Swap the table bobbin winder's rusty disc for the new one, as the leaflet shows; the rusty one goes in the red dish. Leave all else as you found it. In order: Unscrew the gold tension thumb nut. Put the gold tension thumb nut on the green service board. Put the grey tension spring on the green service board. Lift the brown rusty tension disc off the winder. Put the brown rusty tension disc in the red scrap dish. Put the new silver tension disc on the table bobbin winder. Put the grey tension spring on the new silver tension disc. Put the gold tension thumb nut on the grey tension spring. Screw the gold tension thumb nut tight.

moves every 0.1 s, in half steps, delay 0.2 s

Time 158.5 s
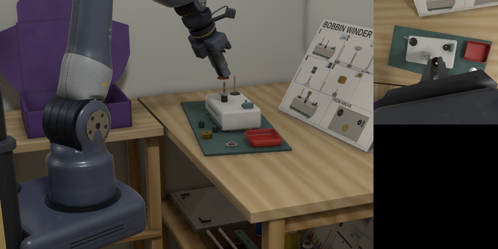C517 R524593655538589526557500418014e456503580

R557550427498524501500
R557554424498528501500
R558558425500528500500
R555558428500526497500
R548556436500520497500
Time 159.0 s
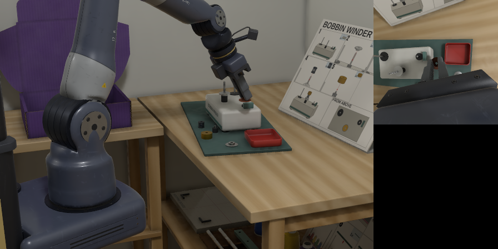C517 R536604639541589519541500409014e461504579

R540550448499516498500
R523538468500510500500
R508524488
R502512496
R500506497
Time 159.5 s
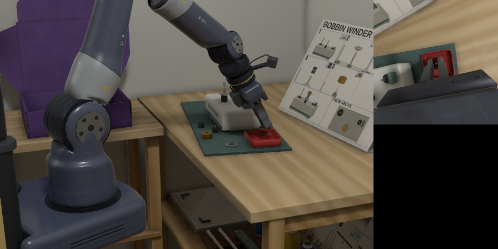C517 R548618624545589512525500403014e471508581

hold
hold
hold
R499502498
R497506500
R497508500
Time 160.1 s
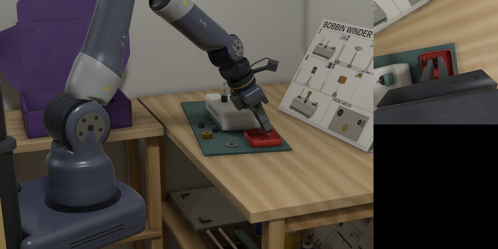C517 R548620623545589512525500403014e472508582

R499510498
R499510498
R499510498
R500510500
R500510500
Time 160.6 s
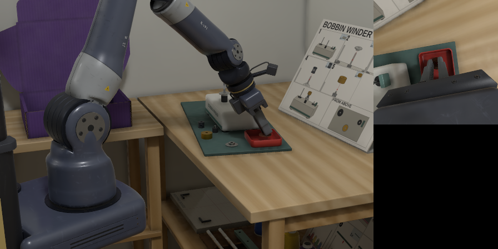C517 R547623623545589512525500403014e473509583

R500510500
R499510498
R499508498
R499506498
hold
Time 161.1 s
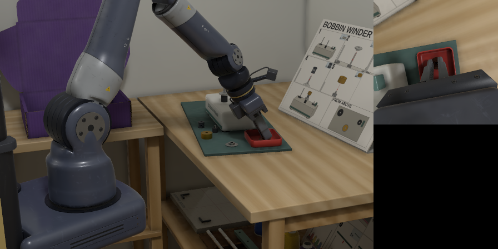C517 R547625624545589512525500403014e475510584

hold
R500502500500500500510
R500500500
hold
R500498497
hold
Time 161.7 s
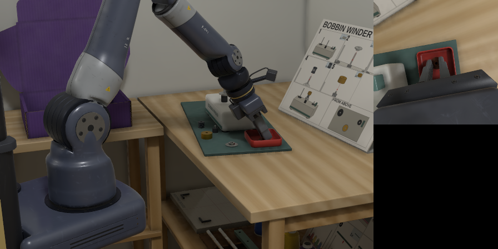C517 R547626624545588512525500403022e475510585

hold
R500498500
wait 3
R499480498
R495462497
R471460490498498501500
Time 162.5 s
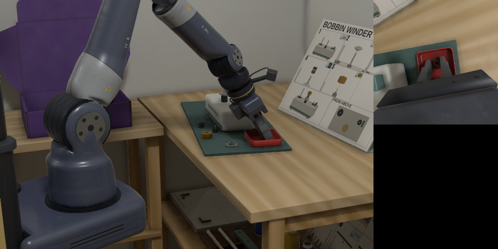C517 R547626624545588512525500403024e475510584

R445472482498496501500
R427484476500494503500
R422498476500494503500
R433510477500496503500
R452516485
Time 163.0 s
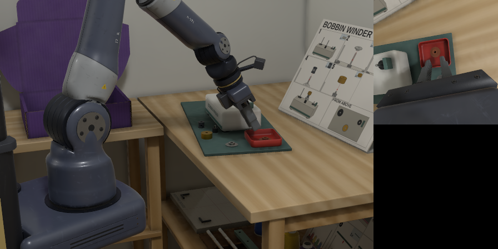C517 R537618620544589512527500404024e465505578

R475516492498498501500
R492516496
R500512500
hold
hold
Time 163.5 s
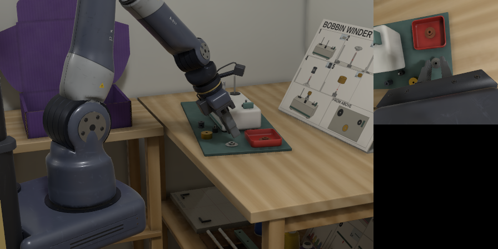C517 R526621617543590513530499405024e460503576

R500500497
hold
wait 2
R498502501
R498506504
R498508504
